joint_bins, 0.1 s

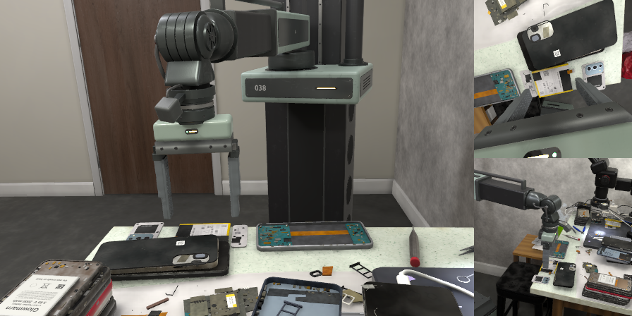R joints -6 211 0 -90 -16, 776 83 45, 0 0 -100, 38 -93 0, 94. Torso joints 605. Camera 1273 392 303, -86 -42 -29, -42 91 -5

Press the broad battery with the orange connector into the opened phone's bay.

128 128 128 128 128 218 121
